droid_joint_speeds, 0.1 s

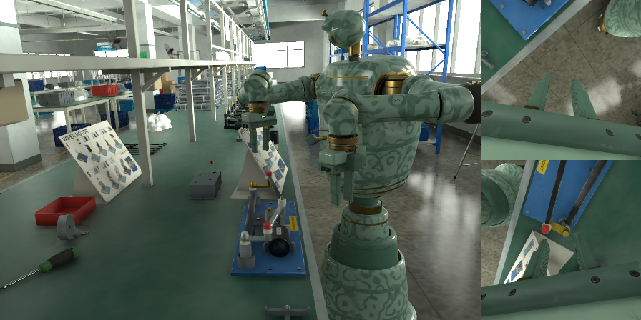R joints 91 5 -74 87 132 -133 24, 453 31 227, -1 -1 -100, 96 27 -1, 38. L joints 99 81 -92 108 125 -109 -13, 414 443 182, -1 0 -100, -96 -26 1, 33. Torso joints 317. Base. Camera 915 1171 500, -31 -92 -25, -94 33 -4

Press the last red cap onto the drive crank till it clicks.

[0.01, -0.01, -0.01, 0.02, 0.01, 0.00, 0.02, 0.66, 0.00, 0.03, 0.00, 0.02, 0.00, 0.01, -0.01, 0.70, 0.000, 0.082, -0.095, 0.30]
